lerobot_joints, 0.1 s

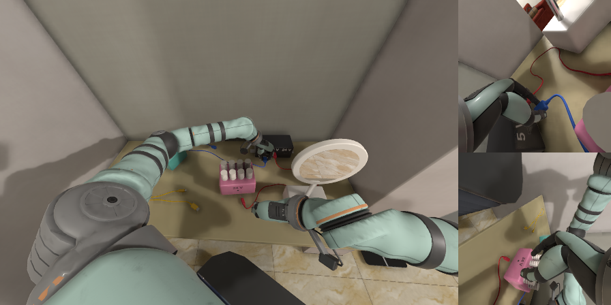R joints 77 34 -72 131 71 -64 7, 300 86 974, 44 23 -87, -46 89 0, 18, tips 12 18 105, 13 60 105, 5 37 63. L joints 52 52 -50 83 98 -58 -13, 561 201 852, 4 2 -100, -53 85 0, 5, tips 15 -28 104, 15 -52 106, 6 -38 53. Torso joints 259. Base. Head 35 42. Camera 118 49 1385, 53 43 -73, 57 -82 -6
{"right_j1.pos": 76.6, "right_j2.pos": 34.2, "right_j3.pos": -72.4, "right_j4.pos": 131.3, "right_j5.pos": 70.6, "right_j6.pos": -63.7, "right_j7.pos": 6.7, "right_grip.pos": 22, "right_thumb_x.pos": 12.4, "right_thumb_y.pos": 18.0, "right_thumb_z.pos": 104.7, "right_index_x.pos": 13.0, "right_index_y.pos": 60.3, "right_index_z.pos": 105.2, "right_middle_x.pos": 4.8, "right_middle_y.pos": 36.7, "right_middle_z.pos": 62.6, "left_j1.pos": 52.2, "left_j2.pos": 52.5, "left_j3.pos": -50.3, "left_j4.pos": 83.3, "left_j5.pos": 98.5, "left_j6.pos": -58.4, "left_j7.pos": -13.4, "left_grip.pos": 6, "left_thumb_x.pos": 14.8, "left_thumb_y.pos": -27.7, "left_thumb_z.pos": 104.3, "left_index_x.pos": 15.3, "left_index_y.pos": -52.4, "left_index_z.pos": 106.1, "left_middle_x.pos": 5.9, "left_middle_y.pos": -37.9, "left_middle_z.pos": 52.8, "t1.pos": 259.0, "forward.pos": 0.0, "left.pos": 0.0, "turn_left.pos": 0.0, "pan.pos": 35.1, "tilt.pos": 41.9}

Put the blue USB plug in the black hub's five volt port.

{"right_j1.pos": 76.6, "right_j2.pos": 34.2, "right_j3.pos": -72.4, "right_j4.pos": 131.3, "right_j5.pos": 70.6, "right_j6.pos": -63.6, "right_j7.pos": 6.7, "right_grip.pos": 22, "right_thumb_x.pos": 12.4, "right_thumb_y.pos": 18.4, "right_thumb_z.pos": 104.8, "right_index_x.pos": 12.9, "right_index_y.pos": 60.5, "right_index_z.pos": 105.2, "right_middle_x.pos": 4.8, "right_middle_y.pos": 36.7, "right_middle_z.pos": 62.7, "left_j1.pos": 51.5, "left_j2.pos": 52.5, "left_j3.pos": -49.5, "left_j4.pos": 80.7, "left_j5.pos": 100.3, "left_j6.pos": -58.3, "left_j7.pos": -16.9, "left_grip.pos": 0, "left_thumb_x.pos": 18.1, "left_thumb_y.pos": -46.6, "left_thumb_z.pos": 97.3, "left_index_x.pos": 16.4, "left_index_y.pos": -32.4, "left_index_z.pos": 98.1, "left_middle_x.pos": 5.8, "left_middle_y.pos": -38.0, "left_middle_z.pos": 52.8, "t1.pos": 259.0, "forward.pos": 0.0, "left.pos": -0.1, "turn_left.pos": 0.0, "pan.pos": 35.0, "tilt.pos": 42.0}
